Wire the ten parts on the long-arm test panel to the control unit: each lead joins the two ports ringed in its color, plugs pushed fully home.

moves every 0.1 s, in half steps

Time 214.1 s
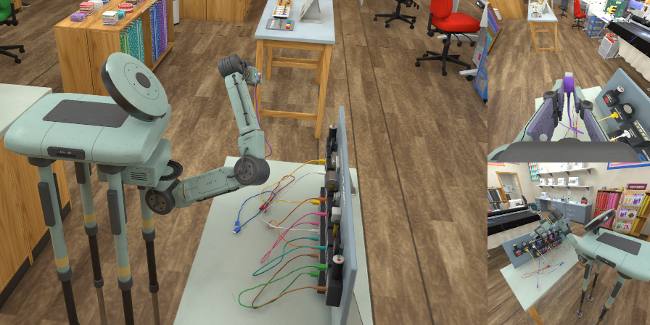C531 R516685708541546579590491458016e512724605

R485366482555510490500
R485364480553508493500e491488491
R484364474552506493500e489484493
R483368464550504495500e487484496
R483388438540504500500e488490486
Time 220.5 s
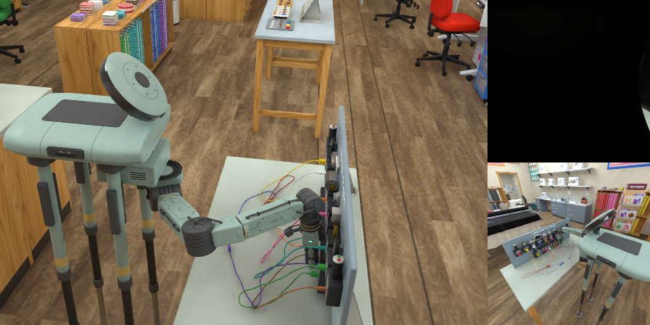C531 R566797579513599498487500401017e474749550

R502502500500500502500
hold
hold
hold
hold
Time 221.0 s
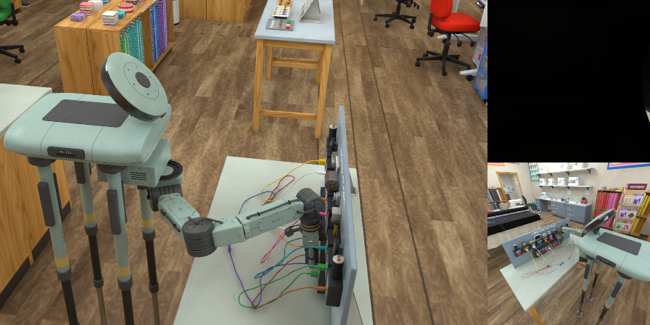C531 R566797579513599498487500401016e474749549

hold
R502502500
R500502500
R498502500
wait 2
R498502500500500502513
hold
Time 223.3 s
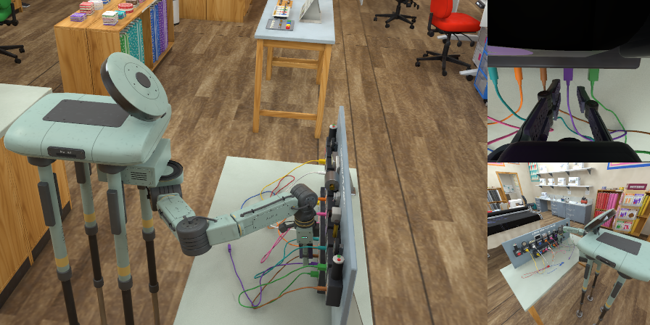C531 R559792580512599498487500401029e470747548

R421416511500494500500e436460489
R421406511500464500500e438468490
R422404509500434502500e448482491
R415416502501414504500e446488491
R406436493501410504500e430486492
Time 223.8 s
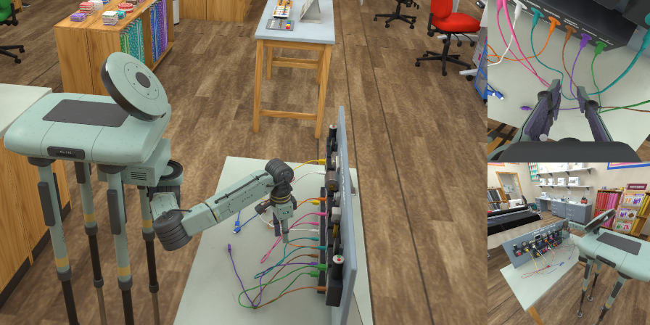C531 R537769581512599504535499406029e454740545

R393456485500406502500e408486493
R388480479500406502500e398494494
R394516478498406502500e398508496
R408550480498408502500e403510501
R431582483500406502500e425526498
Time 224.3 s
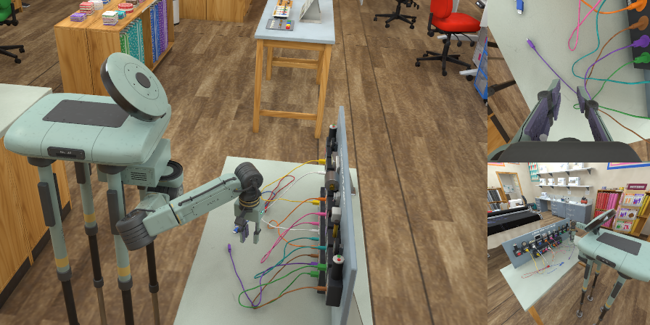C531 R511772576505599510593499464029e428740544

R454600488500410502500e451534497
R475612493500428502500e475548491
R488610498498452502500e490552489
R498588500498476500500e499546490
R500566500
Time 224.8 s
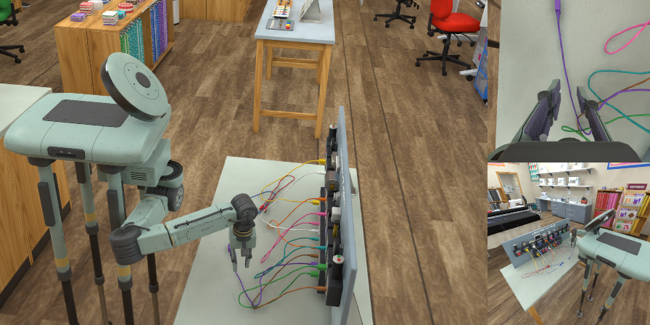C531 R506798575499599511599500511029e422752542

R500532500
hold
hold
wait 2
B498504500
B495512500
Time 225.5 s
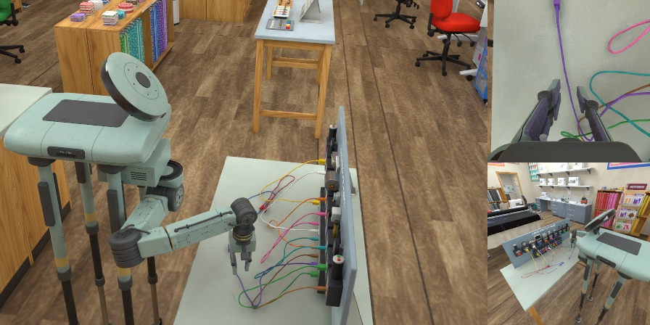C531 R506801576499599510599500511029e421755542

B491521500
B488528500
B486533500
B485537500
B484539500
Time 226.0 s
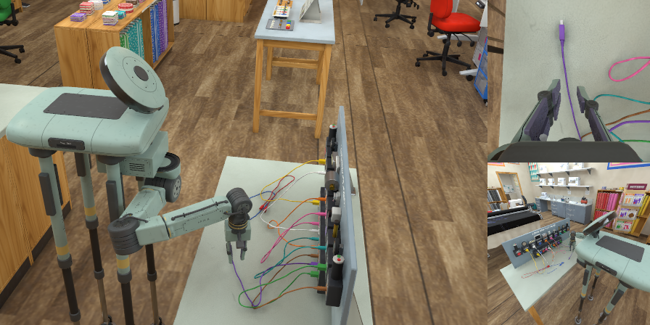C531 R502801591499599510599500511029e417755558

B484538500
B486535500
B488530500
B490523500
B493515500
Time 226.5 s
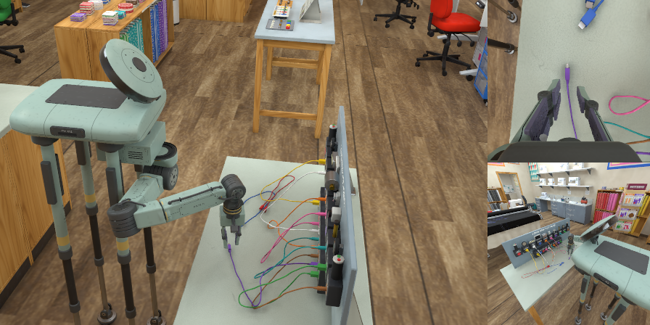C531 R497801610499599510599500511029e412755576

B497507500
hold
hold
hold
hold
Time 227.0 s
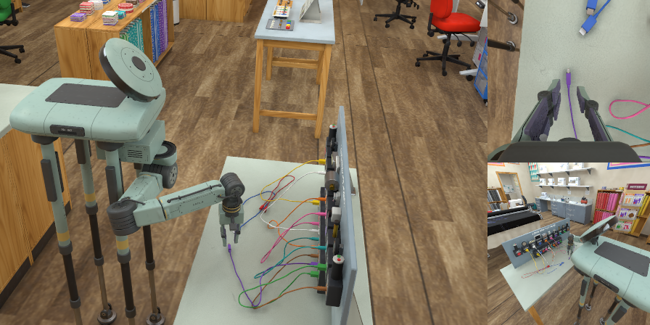C531 R496801611499599510599500511029e412755578

hold
R499506510492498499493
R497514521484496498500
R497526521484496498500
R498536512490498499500
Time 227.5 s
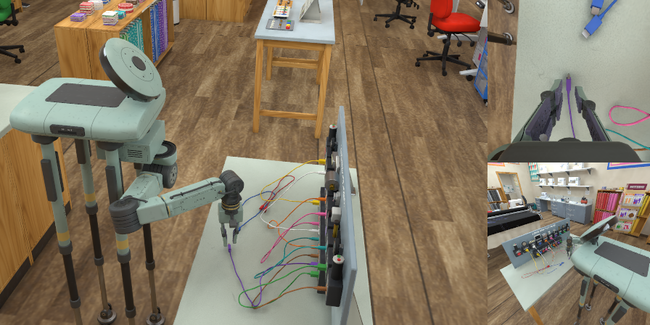C531 R496804615500600502599500513022e414753578

R499538504
R500534502e500512498
R500526500e500506500
R500514500
R500506500
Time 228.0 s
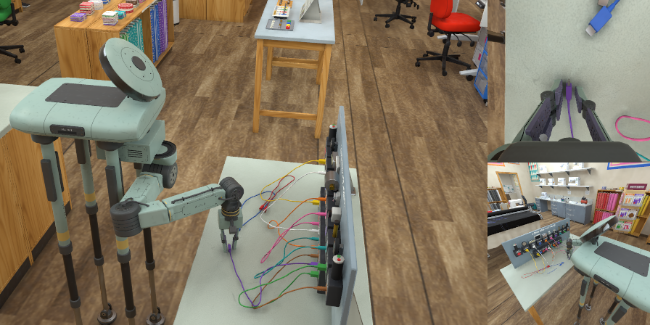C531 R496812615500600500599500513022e414756578

R500502500
hold
R500500500500500500478
hold
hold
hold
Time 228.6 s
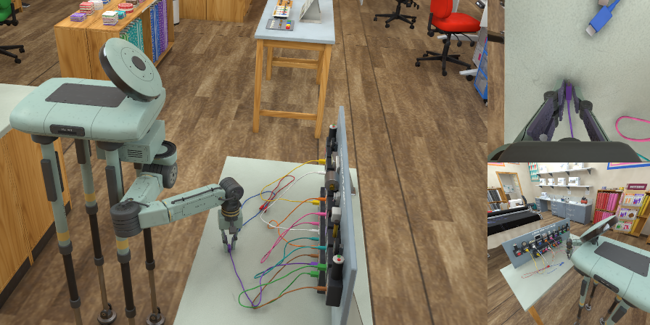C531 R496812615500600500599500513015e414756578

hold
hold
hold
hold
hold
hold
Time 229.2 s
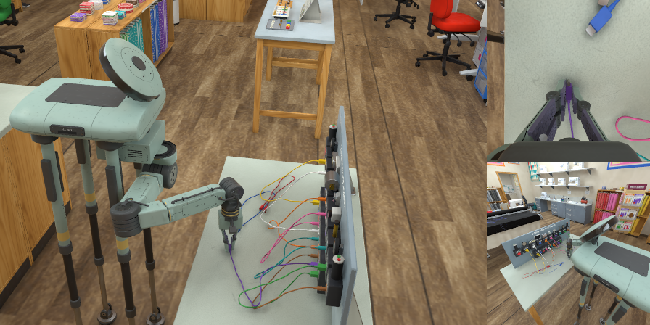C531 R496812615500600500599500513009e414756578

R500472500498504502500
R500444498499510508500
R501428494500532530500e555432506
R505430489503556550500e589414514
R517444475508566559500
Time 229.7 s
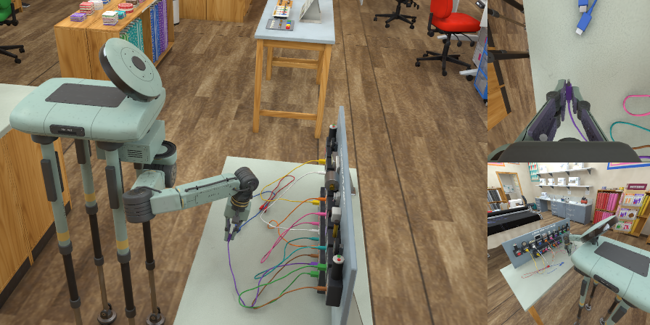C531 R497797614475597505595525484009e424743579

R527466460514568559500
R530504455522568557500e583514503
R527538462528568553500e569520502
R519560477533566546500e546542496
R511564488532558538500e521564489
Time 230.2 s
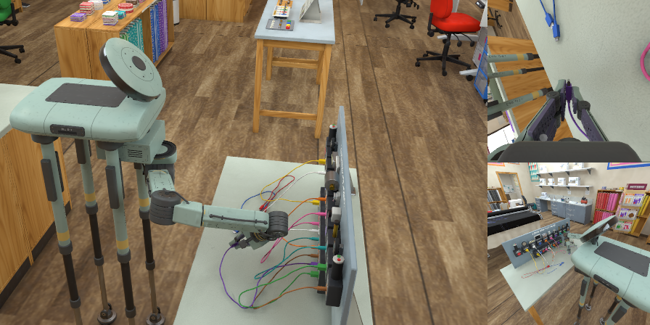C531 R503803605450569552549572451009e444745580

R504562497521538523500e507560489
R500552500509516509500e501538494
R500532502502504502500
hold
hold
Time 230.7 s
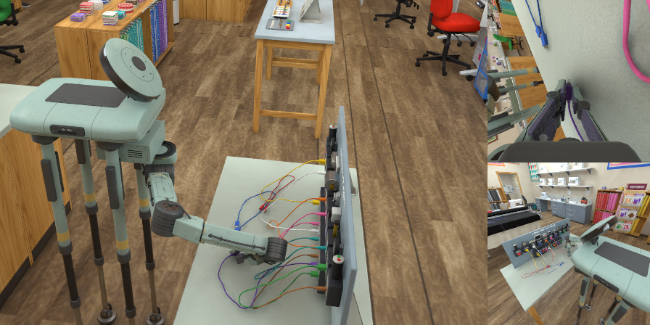C531 R504811605452561563537579451009e446755578

hold
R496494503500500500515
R496490503
R503490494
R514490482
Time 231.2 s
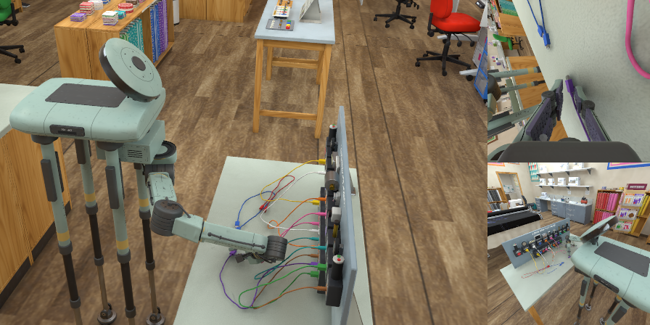C531 R504810604452561562537579451024e445754579

R519484477
R517474479497500496505
R502472488484502484500
R488478498468504472500e432432501
R478480505454504458500e394416507
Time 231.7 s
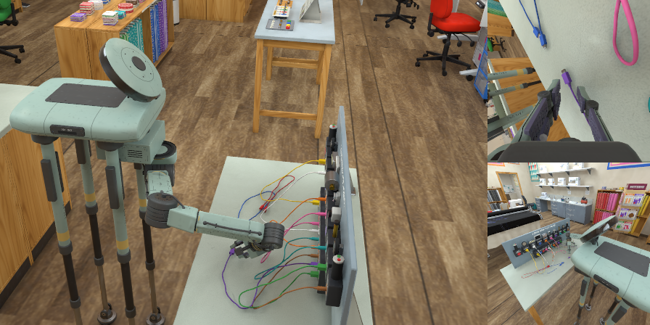C531 R505804601462576552546564439029e441747579

R475482510442504447500e366426513
R476488513442504444500e358474510
R480494515446504447500e370504510
R484500516460502459500
R488504516472500472500
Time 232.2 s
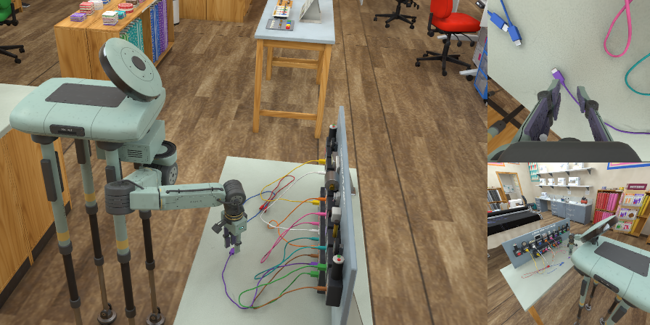C531 R499802604504599510561505421029e409739582

R493504509486500486500
hold
hold
hold
R499502506502480500500
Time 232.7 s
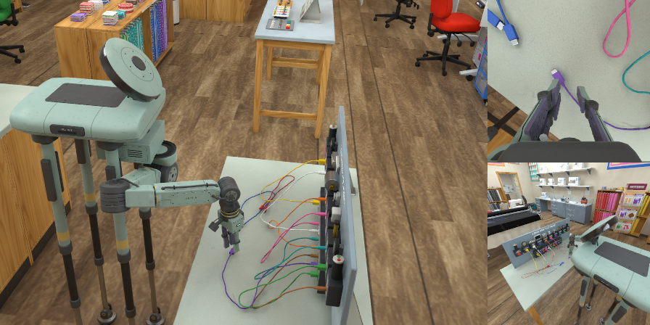C531 R499802605508599506561500421029e405738584

R497502510500460500500e505516493
R496500513500442500500e509518493
R496500515500436500500e511522490
R498500512500444500500e511522490
R497500508500458500500e509518493
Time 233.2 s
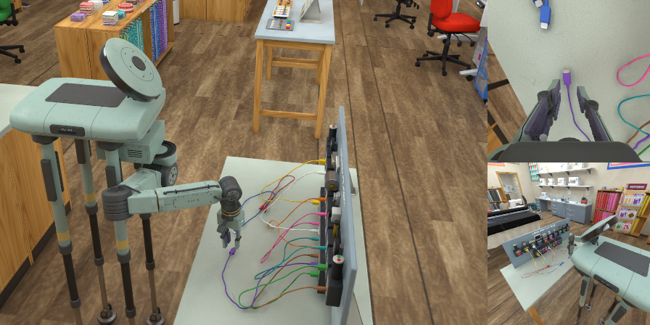C531 R498803608504599509592500460029e407743581

R499500504500476500500e506508497
hold
hold
hold
R500522502500502502500
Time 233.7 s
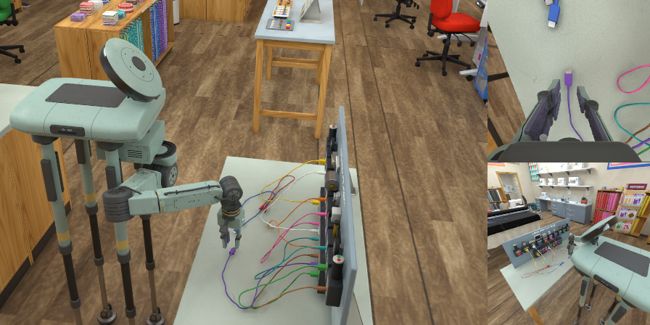C531 R498803609504599510594500466029e408744581

R498544502500504502500
R498548502
R500536500
R500524500
R500514500
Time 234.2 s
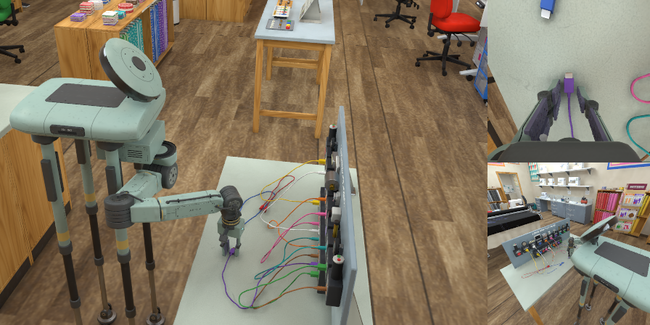C531 R498813609503599510594501465029e409749580

hold
R500504500500500500471e498496500
Re496496501
hold
hold
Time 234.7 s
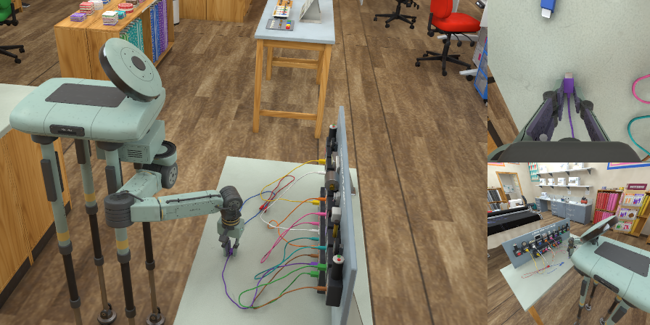C531 R497813609503599510594501465017e409749580

hold
hold
hold
hold
R502474498500504498500
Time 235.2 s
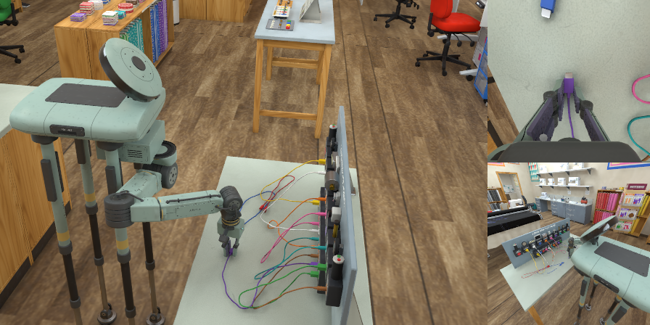C531 R498813609503599510594501465016e409749580

R502442498500512498500
R502404498500528500500e490446516
R506384499500542500500e495428523
R517372494502550500500e510448515
R529378488502550500500e527462508
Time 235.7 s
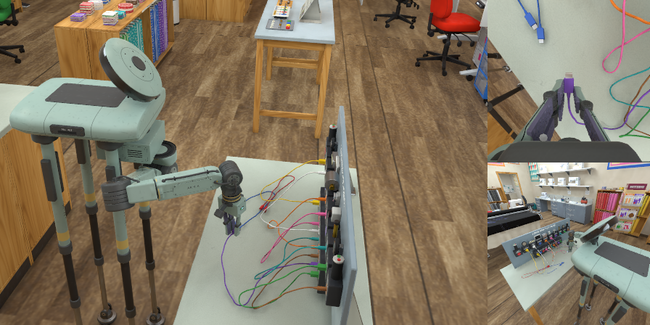C531 R500785608507599508577500436016e407737583

R551386477502552500500e555470500
R573402470500552500500e577472499
R591428461500552500500e594488495
R607448455500552500500
R618466451500552500500e614494504
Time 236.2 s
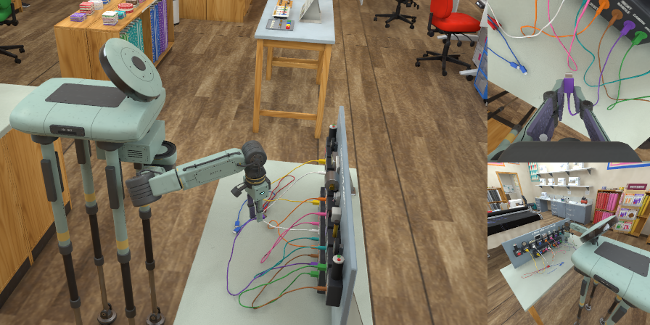C531 R522763598509599505539501408016e428731584

R622478451498552498500e617498512
R623490455498552498500e612496521
R623498459498552498500e612490533
R620506465497548496500e608496537
R609516473495542497500e600508539
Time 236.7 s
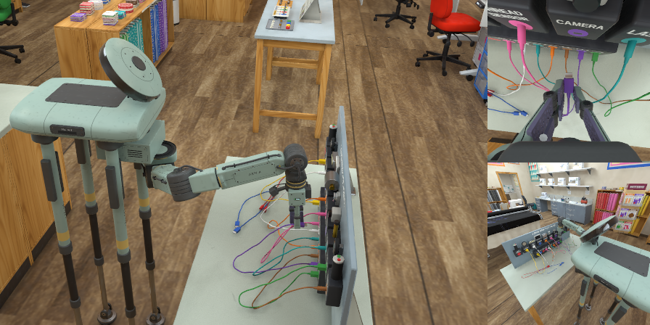C531 R554762587511599501495501400016e459730590

R586518482498526498500e582508537
R559516490498512498500
R530508496
R510504499
hold
hold
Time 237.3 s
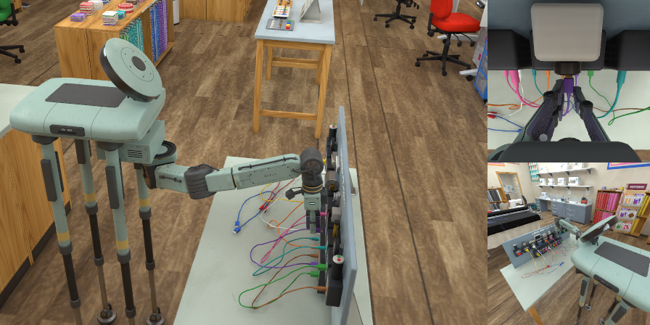C531 R564764586512599498486500401016e472731596

hold
hold
R502500500
hold
R502500500
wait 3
R502500500
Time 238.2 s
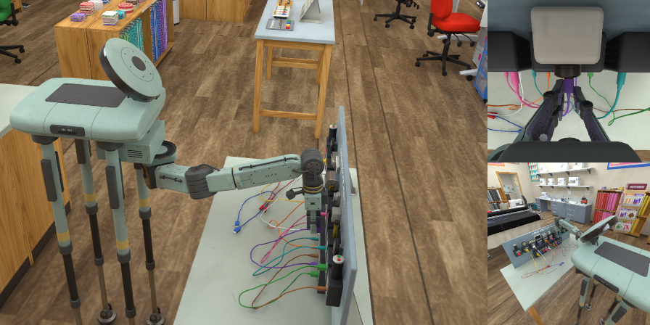C531 R565764585512599498487500401016e472731596

R504498499500498500500
R508498501
R510500501
R510500499
R510500499
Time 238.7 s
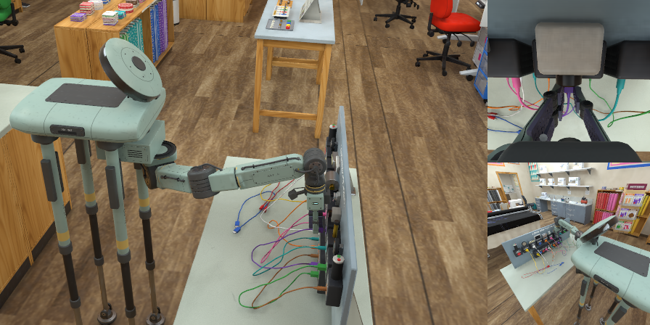C531 R567764585512599499487500401016e475732598

R512500498
R514500498500500498500
R518500498
R520500497
R522502497
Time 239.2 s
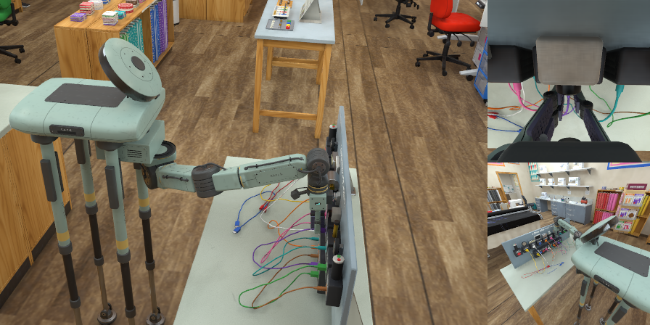C531 R568764585510599499488500401016e478732600

R524502497
R523502495
R527502494
R530502496
R504504499500500500500
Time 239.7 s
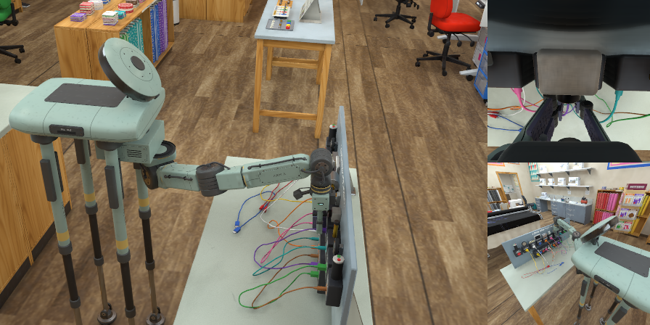C531 R570764585508600500488501401016e482733603

hold
hold
R504504499
hold
hold
R502504500
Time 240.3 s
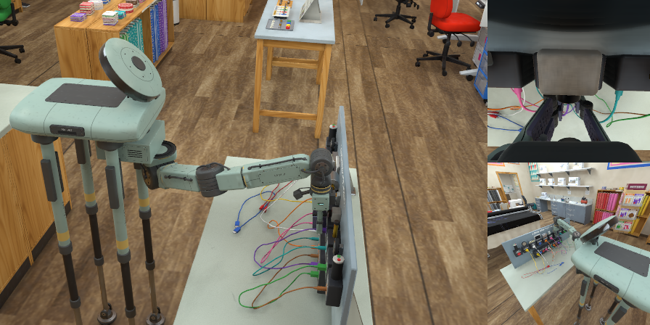C531 R570764585508600500488501401016e481733602

R500504500
hold
hold
R500500500500500500500
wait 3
R500500500500500500513
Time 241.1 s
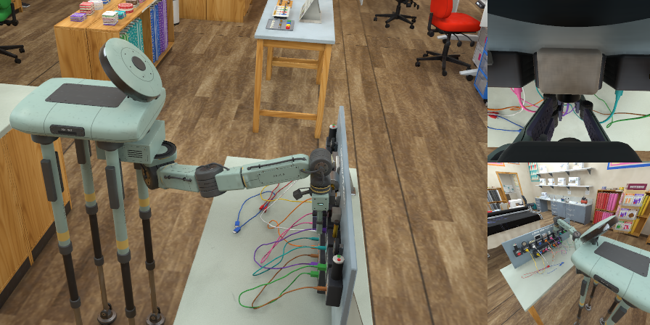C531 R570764585509600500488501401016e480733601

hold
hold
hold
hold
hold
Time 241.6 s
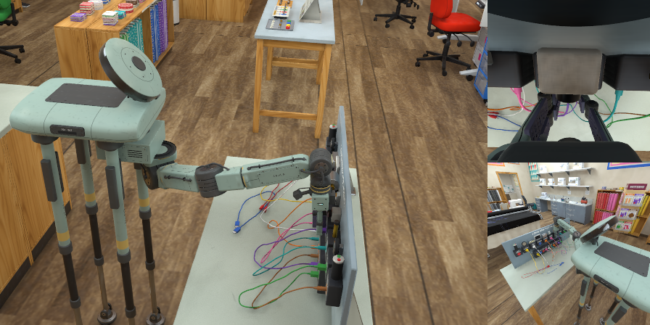C531 R570764585509600500488501401029e480733601

R469490508500506500500
R436482521500516500500
R411486545500532500500e398474452
R401502574500546500500e389472457
R404520592500554500500e406492463
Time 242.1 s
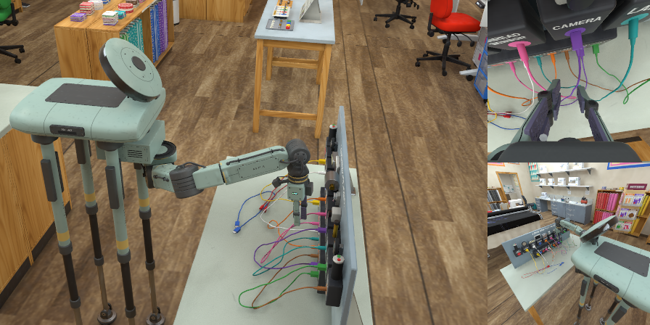C531 R553762595510599497467500405029e461728592

R411530597502558500500e425504470
R415538603502558500500e444506477
R418538604500558500500e463512483
R420540604500558500500
R420542604502558502500e487508494
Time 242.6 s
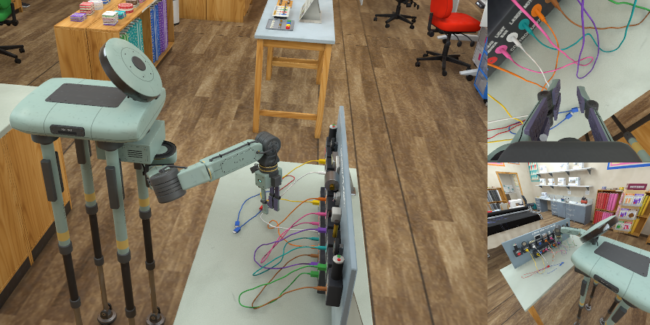C531 R529773624508599490421500438029e447729587

R420540606502558502500e498502498
R420544606500558502500e516512498
R423550600500556500500e523504505
R427562597500558500500e537514503
R437576584500556502500e541510506
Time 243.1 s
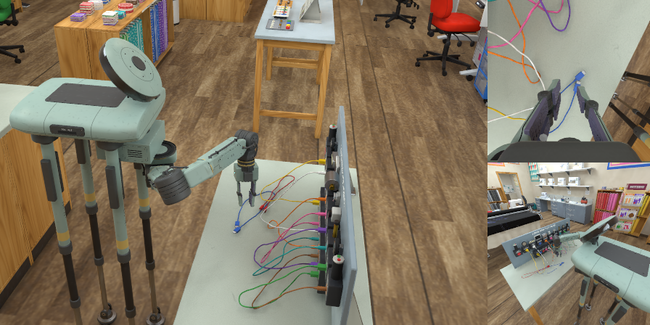C531 R509786650503599486401501486029e450730587

R451588565500552502500e540504511
R471582536500538502500e529504508
R488566514502522500500e519512503
R496536503
R500512500502502500500
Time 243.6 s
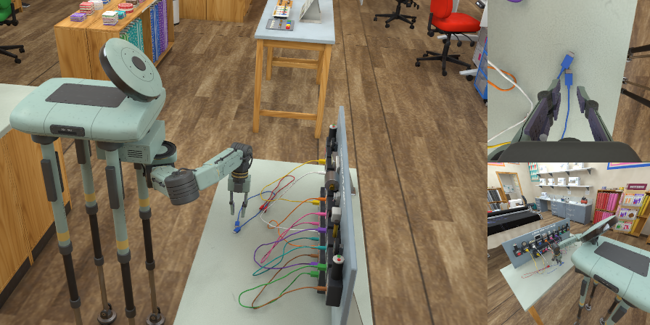C531 R503803657499599486400500510029e457732589

R500500500
hold
hold
hold
R500522500500498500500
R500542498
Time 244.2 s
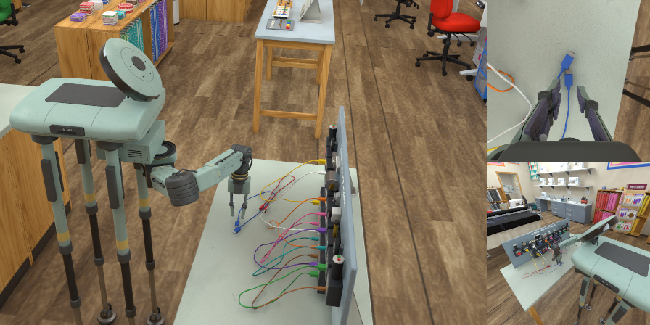C531 R503806657499599486400500509029e457733588

R500546500
R500534500
R500524500
R500514500
hold
